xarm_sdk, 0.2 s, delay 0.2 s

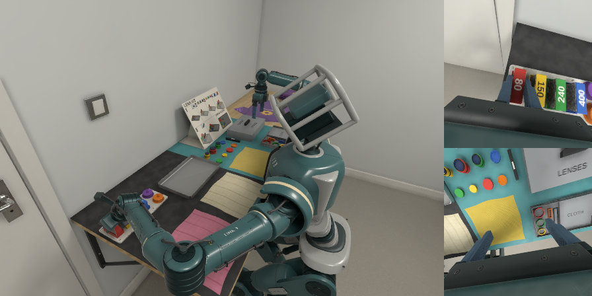R 363 -432 237, 0 0 -100, 0 -100 0, 110. L 594 418 54, 64 2 -77, 2 -100 0, 23. Base. Camera -15 723 716, 40 -76 -51, -88 -48 2
right.set_servo_cartesian([363.0, -431.7, 237.1, -180.0, 0.0, 0.0])
right.set_gripper_position(850)
left.set_servo_cartesian([593.6, 417.6, 53.7, -179.7, -39.7, 0.9])
left.set_gripper_position(178)
base.move(0.0, 0.0, 0.0)

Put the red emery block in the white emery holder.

right.set_servo_cartesian([363.1, -431.7, 237.5, -180.0, 0.0, 0.0])
left.set_servo_cartesian([592.7, 417.3, 40.1, -179.7, -39.4, 0.9])
left.set_gripper_position(2)
base.move(-0.2, 0.0, 0.0)
